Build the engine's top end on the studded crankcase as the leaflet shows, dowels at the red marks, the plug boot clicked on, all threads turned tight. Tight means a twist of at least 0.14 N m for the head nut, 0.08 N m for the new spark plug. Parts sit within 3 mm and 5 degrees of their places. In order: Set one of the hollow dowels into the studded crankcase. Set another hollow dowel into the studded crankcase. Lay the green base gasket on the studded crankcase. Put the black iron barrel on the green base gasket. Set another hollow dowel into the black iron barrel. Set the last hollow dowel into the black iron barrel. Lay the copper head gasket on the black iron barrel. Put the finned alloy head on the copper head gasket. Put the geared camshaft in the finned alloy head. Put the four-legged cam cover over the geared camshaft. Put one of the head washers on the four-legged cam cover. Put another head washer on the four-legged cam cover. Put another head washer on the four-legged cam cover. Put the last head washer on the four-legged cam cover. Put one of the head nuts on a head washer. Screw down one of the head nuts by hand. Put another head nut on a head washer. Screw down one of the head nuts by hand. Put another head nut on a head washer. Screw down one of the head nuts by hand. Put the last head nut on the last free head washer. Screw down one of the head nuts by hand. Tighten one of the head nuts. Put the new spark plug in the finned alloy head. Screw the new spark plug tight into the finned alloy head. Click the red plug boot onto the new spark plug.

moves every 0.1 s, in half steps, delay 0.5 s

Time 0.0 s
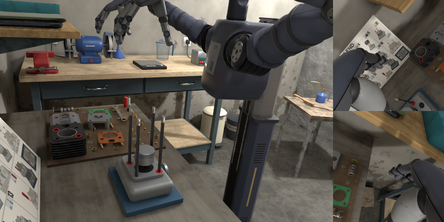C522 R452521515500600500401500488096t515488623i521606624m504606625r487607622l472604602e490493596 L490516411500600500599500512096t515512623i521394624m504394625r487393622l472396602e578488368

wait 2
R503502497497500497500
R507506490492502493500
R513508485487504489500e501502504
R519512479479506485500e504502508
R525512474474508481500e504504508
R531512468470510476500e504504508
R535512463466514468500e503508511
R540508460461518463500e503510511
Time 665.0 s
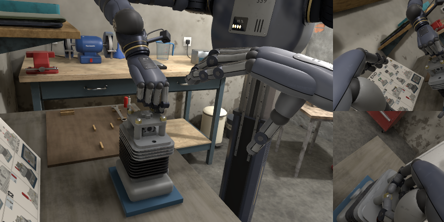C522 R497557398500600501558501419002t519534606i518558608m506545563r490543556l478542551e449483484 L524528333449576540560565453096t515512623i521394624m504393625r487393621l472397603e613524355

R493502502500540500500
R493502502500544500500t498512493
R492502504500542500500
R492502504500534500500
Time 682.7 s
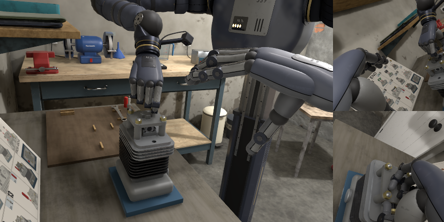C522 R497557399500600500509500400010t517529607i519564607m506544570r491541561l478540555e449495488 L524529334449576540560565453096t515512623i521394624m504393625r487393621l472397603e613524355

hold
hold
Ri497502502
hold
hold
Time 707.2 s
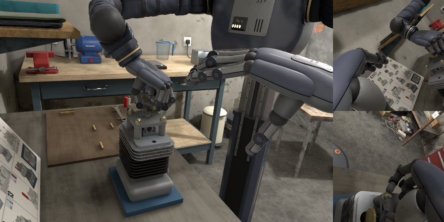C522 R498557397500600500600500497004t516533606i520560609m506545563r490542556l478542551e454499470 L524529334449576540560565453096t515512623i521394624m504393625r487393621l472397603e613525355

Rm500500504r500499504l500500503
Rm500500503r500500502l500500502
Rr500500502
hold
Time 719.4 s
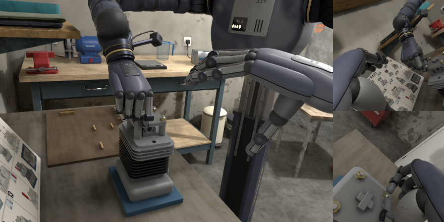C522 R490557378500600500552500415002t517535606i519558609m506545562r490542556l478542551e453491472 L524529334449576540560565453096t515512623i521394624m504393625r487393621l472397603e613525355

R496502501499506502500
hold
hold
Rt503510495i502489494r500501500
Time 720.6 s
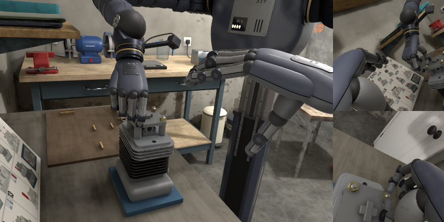C522 R489557378500600500516500401003t517534606i519558609m506545562r490542556l478542551e452486473 L524529334449576540560565453096t515512623i521394624m504393625r487393621l472397603e613525355

Rm500500506
Rm500500504r500500504l500500503
Rm500500503r500500502l500500502
Rr500500502
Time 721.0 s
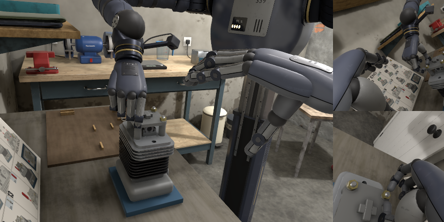C522 R488557379500600500516500401010t516529607i519564609m506545564r490542557l478541552e452486473 L523529334449576540560565453096t515512623i521394624m504393625r487393621l472397603e613525355

hold
Rl501500501
hold
hold
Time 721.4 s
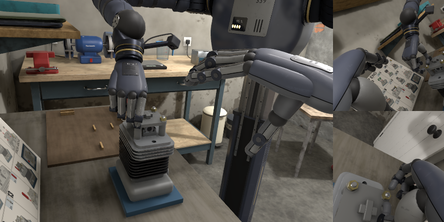C522 R489557379500600500516500401012t517528606i518566608m506544572r490540564l479539557e452486473 L524529334449576540560565453096t515512623i521394624m504393625r487393621l472397603e613525355

R499500502501484498500t500501500i500498500
R499500502501466498500t500504499i500496498m500500498r500500498l500500498
R500500500500452500500t500501500i500499500m500500501r500499500l500500501
R502500501500444500500m500500501r500500501l500500501
R503500499500436500500r500500501l500500501e508554488
R503498499500424500500e519586481
R502500501500414500500
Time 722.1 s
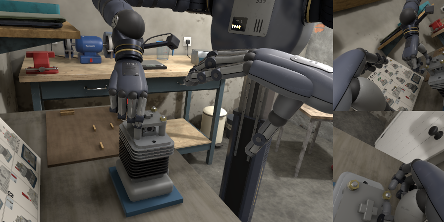C522 R489557379500600500517500402012t517528606i518566608m506544574r490541566l479539559e452486473 L524529334449576540560565453096t515512623i521394624m504393625r487393621l472397603e613525355

R502502501500410500500
R504500499498410499500
R504500499500426500500
R504500499500448500500t500501500i500498500
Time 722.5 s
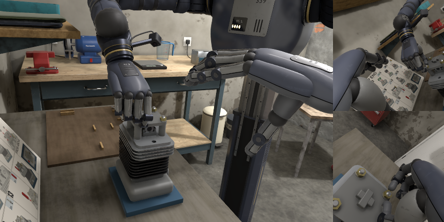C522 R489557379500600500557500418010t517529606i518565608m506543574r490540566l479539560e453492472 L524529334449576540560565453096t515512623i521394624m504393625r487393621l472397603e613525355

R502498501499470502500t500505500i500495500
R499498502499488502500
R497500501i500495500
Ri500495500
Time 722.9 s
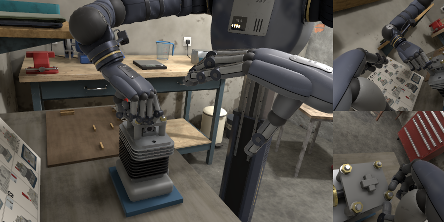C522 R490557379500600500595500470010t517529606i518565608m506543574r490540566l479539560e460503460 L523529334449576540560565453096t515512623i521394624m504393625r487393621l472397603e613524355

Rt500501500i500500499
Ri500499499
Rt501506496i502492495m500500498r500500498l500500498
Rt502513492i503484491m500500497r500500497l501500497
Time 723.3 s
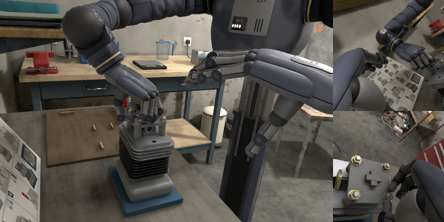C522 R490557379500600500600500496005t517533606i518561608m506543574r490540566l479539560e464503454 L524529333449576540560565453096t515512623i521394624m504393625r487393621l472397603e613524355

Rt502517490i504481488m500500497r500500497
Rt502517490m500500497r500500497l501501497
R497500501500506500500t502518489i503480487m500500497r500500497
R498500499500514500500i504480487m500500497r500500497l500500498
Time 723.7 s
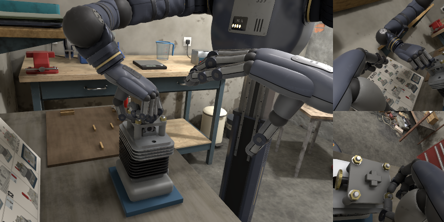C522 R490557379500600500600500496003t517534606i518560608m506543575r490540566l479539560e464503454 L524529334449576540560565453096t515512623i521394624m504393625r487393621l472397603e613524355

R496500499500524500500m500500497r500500497l500500498
R495502496500536500500t503517490i504481488m500500497l500500498
R493502496500544500500i503482489m500500497r500501497l500501498
R493502496500546500500t503516490i503483489m500500497l500501498
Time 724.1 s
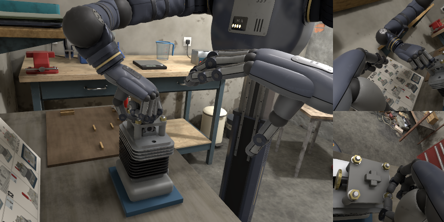C522 R490557378500600500600500496001t518535606i519559608m507544571r490540563l479539556e464503454 L524529333449576540560565453096t515512623i521394624m504393625r487393621l472397603e613524355

R493502496500538500500t504515491m500500497e480492529
R493502496500528500500t503514491i502484490m500501498r500501499l500501499e487494523
R493502496498518499500l500501499e491498514
Rt504514492i501485491m500501499r500501499
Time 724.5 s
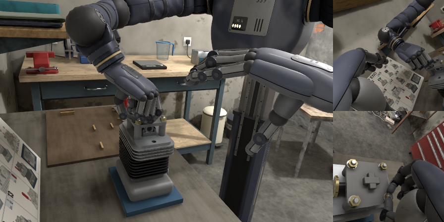C522 R490557379500600500598500479001t516535606i518558608m507544567r490540559l479540554e462503458 L524529334449576540560565453096t515512623i521394624m504393625r487393621l472397603e613524355

R493502496i502485491r499501499
hold
Rr500501499
R493502496500508500500t505514492i503486491
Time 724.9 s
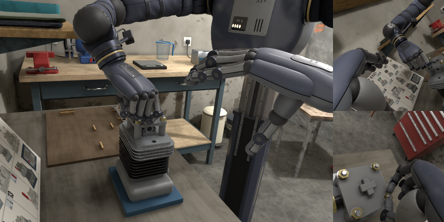C522 R490557379500600501589500454002t516535606i520558608m507544563r490541557l478541552e458503464 L524529334449576540560565453096t515512623i521394624m504393625r487393621l472397603e613525355

R491502495500516500500i503486491r500501500
R492502498502526501500t504513492
R494502500502538501500
R493502502500544500500
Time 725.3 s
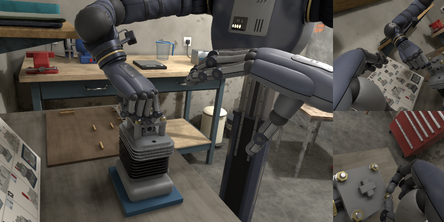C522 R490557379500600500588500452002t515534606i519559609m507545563r490542556l478542551e457503465 L524529334449576540560565453096t515512623i521394624m504393625r487393621l472397603e613525355

R493502502500544500500t503515492i502485491
R495502503500538500500
R495502503500528500500
R495502503500516500500
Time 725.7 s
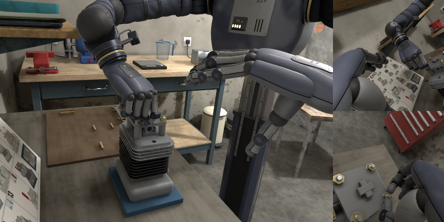C522 R490557378500600500584500445003t517534606i518558608m507545563r490543556l478542551e456502467 L524529333449576540560565453096t515512623i521394624m504393625r487393621l472397603e613525355

hold
hold
Rt505513493
Rt502506497i499493496
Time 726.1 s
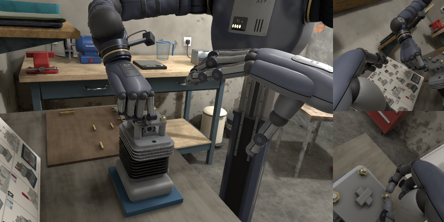C522 R489557378500600500561500421002t516534606i520558609m507545563r490543556l478542551e454500472 L524529333449576540560565453096t515512623i521394624m504393625r487393621l472397603e613525355

Rt500499500i500501500
R497502503t500498500i501502500
Rt500496501i501503500
Rt500495501i501503500
Rt500496500i499506499m500499504r500499502l500499501
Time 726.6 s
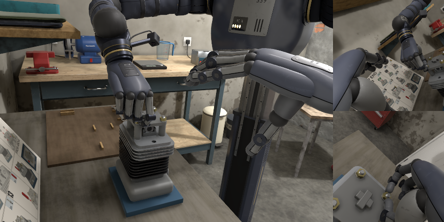C522 R489557378500600500556500417002t516534606i521558609m507545563r490543556l478542551e453500473 L524529333449576540560565453096t515512623i521394624m504393625r487393621l472397603e613525355

Rt501498500i498506500m500498507r500500504l501498505
Rt501499500i497504500m500499508r500499504l500499504
Ri498500500m500500506r500497504l501498504
Rm500500505r500497504l501498503
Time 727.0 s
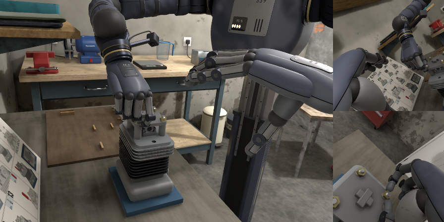C522 R489557378500600500555500417007t516532606i521562608m507545563r490543556l478542551e453500473 L523529334449576540560565453096t515512623i521394624m504393625r487393621l472397603e613525355

Rr500499505l501499503
Ri499499500
Rr500500502l500500501
Rr500500501l500500501
